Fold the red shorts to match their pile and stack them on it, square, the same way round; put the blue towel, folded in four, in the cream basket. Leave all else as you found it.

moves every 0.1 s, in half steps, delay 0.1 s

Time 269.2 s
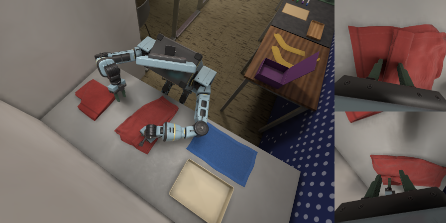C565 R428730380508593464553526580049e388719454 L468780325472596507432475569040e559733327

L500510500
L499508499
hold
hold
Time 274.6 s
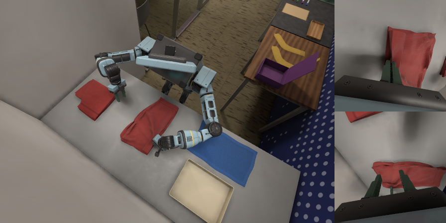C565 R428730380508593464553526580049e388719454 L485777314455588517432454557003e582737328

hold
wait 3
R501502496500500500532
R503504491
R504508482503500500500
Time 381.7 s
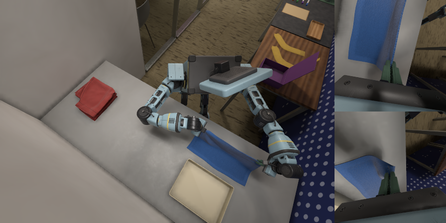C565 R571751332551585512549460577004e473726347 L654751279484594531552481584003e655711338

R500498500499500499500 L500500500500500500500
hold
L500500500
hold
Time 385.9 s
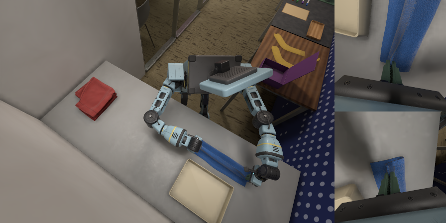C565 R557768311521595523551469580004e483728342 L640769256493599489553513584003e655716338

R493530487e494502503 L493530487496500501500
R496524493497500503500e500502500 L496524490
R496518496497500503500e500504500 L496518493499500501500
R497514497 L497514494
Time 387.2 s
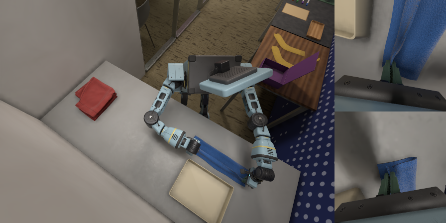C565 R555776307518596520552473581004e483729342 L638777252491599485553517583003e649721337

R499498501500500500500e497496500 L499502504e490502499
L503502500500500500500e500500497
Le503502497
hold
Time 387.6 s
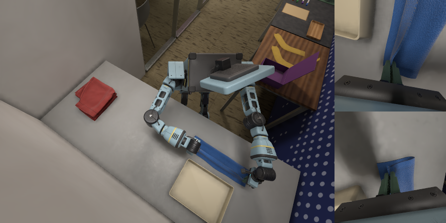C565 R555774307519596520552474581004e483727342 L637775252491599486553517583003e645720338

hold
hold
R501496501499500501500 L503494500
R501490504 L503490503
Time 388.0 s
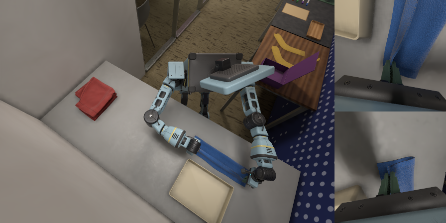C565 R555774307519596520552474581004e483727342 L637775253491599486553517583003e645720338

R504482507496500501500 L504482507
R506474511494500503500 L506474511499500501500
R506464517493500504500 L507462515497500503500
R509458523494498506500 L510456521
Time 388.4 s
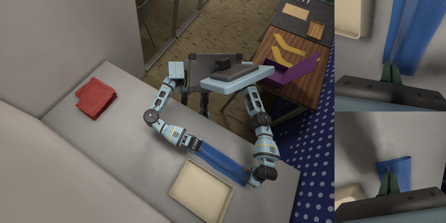C565 R555770309517597517552476582004e483725342 L638771254491599485553517583003e655719338

R510452527492498506500 L513454527499500501500
R513450530492500506500 L515452531499500501500
R513450532490500507500 L515452534497500503500
R516454535490500507500 L515454534
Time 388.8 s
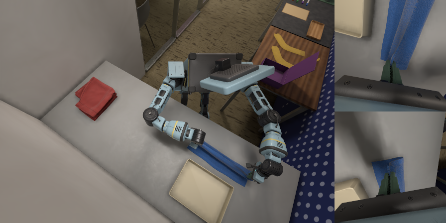C565 R558760314514598511553483583004e483719342 L641762260490598484553519583003e669716341

R515458537490500507500 L516458535499500501500
R515460537492500506500 L516460538497500500500e550480521
R516464541492500506500 L517462539e551480528
R517464542490500507500 L519464541499500501500
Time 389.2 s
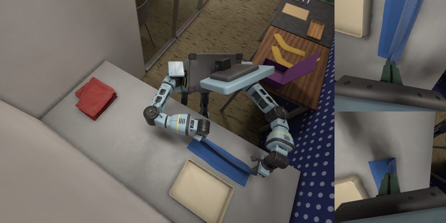C565 R561751322509600504554492584004e484713342 L644752267489598482552521583003e681713346

R517466542489500509500 L517466542
R518468545489498509500 L520468545499500501500
R518470548490498507500 L522470546
R519470549490500507500e527458498 L520472548499500501500
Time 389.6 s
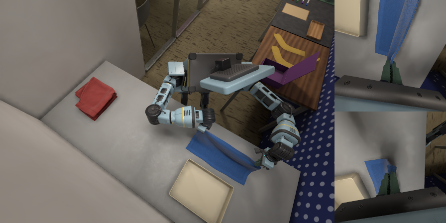C565 R565744331504600496553502585004e489706341 L647745277489597481552522582003e691711351

R518474548490500507500 L519476546499500501500
R516480544492500506500 L519478544499500501500
R515484537493500504500 L516484538499500501500
R510488530496500504500e520464505 L513488530
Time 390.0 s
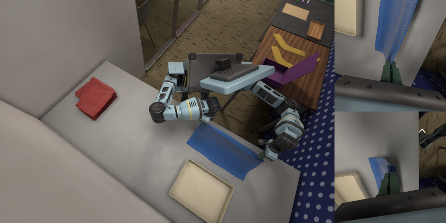C565 R569738342499599488553510584004e494698341 L652739287488597480552524582003e699710358

R507492521497500503500e511464508 L509492520
R504496513497500503500e504472507 L506494511
Re503482506
hold
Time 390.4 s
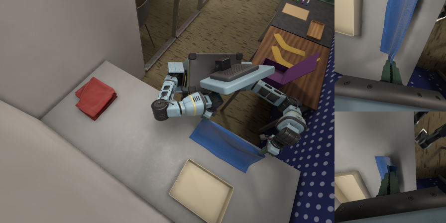C565 R571736346497599485553514584004e497692342 L653737292487597479552524582003e703710361

hold
L500500500
hold
hold
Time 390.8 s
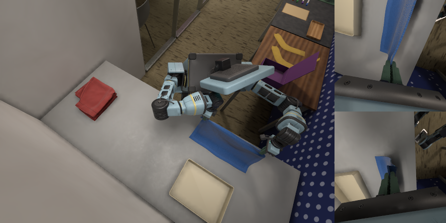C565 R571736346497599485553514584004e497691342 L654737292487597480552524582003e703710361

hold
R500494500e499506496 L500496500
R500482503e504508493 L500482500e494506494
R500468503e507502493 L500464500497500500500e489512489
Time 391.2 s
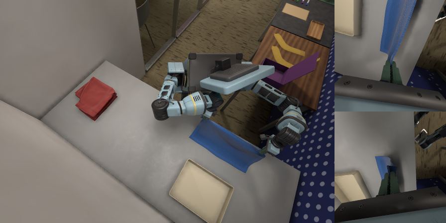C565 R571735346497599485553514584004e497691342 L654736292487597480552524582003e703709361

R500456500497500500500e508494494 L500454500e484506487
R500454500e506484497 L500454500e484492490
R500460500e504478499 L500460500e487484493
R500460500e503476500 L500460500e487480496
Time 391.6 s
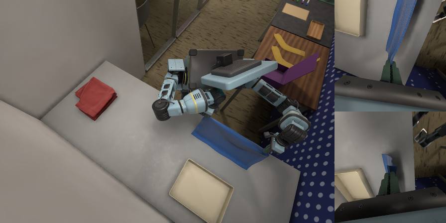C565 R571726347497599484553515584004e499690341 L654727292487597479552525582003e700710359

R500456500e504474501 L500456500e487476496
R500460500e504476501 L500460500e487478496
R500464500e504478501 L500464500e487480496
R500466500500500500500e504482501 L501468499e484484496
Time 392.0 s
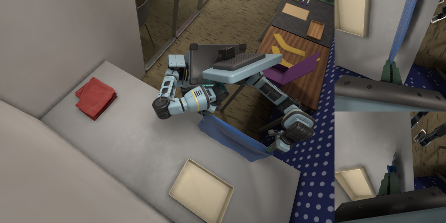C565 R571717347497599484553515584004e500685341 L653718292487597479552525582003e697705358

R500478500e503488500 L501480499e487488499
Re501500499 L499496499501500501500e490500499
R499502499501500501500
hold
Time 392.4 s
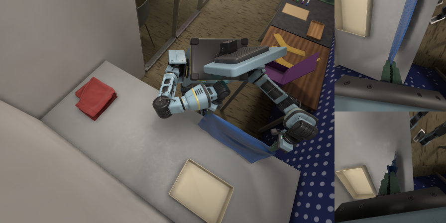C565 R571714347497599485553514584004e501682341 L653715292487597480552524582003e695703357

R500496500
hold
hold
hold
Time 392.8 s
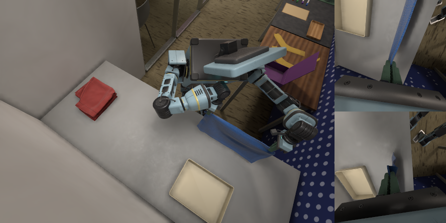C565 R571714347497599485553514584004e501683341 L653715292487597479552525582003e695704357

hold
hold
hold
hold
